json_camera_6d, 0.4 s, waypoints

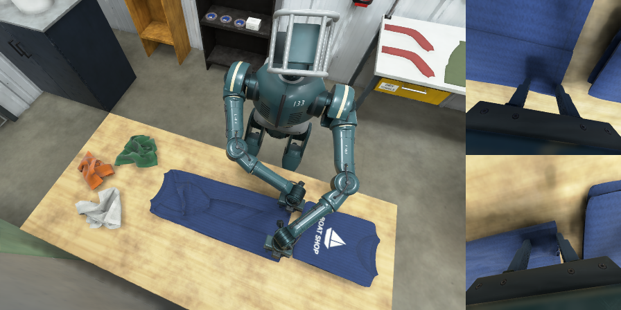R 263 256 1112, 3 47 88, 94 29 -19, 51. L 181 432 1018, -4 60 80, 93 31 -18, 50. Base. Camera 1936, -3 -47 -88
{"right": {"position": [0.263, 0.256, 1.112], "rotation": [0.345, -0.831, 0.436, 0.938, 0.292, -0.187], "gripper": 0.051}, "left": {"position": [0.181, 0.432, 1.018], "rotation": [0.355, -0.736, 0.576, 0.934, 0.307, -0.184], "gripper": 0.050}, "base": [0.000, 0.000, 0.000]}

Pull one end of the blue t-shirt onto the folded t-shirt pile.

{"right": {"position": [0.263, 0.258, 1.117], "rotation": [0.345, -0.831, 0.437, 0.938, 0.291, -0.188], "gripper": 0.051}, "left": {"position": [0.182, 0.437, 1.027], "rotation": [0.355, -0.736, 0.577, 0.934, 0.307, -0.183], "gripper": 0.050}, "base": [0.000, 0.000, 0.000]}
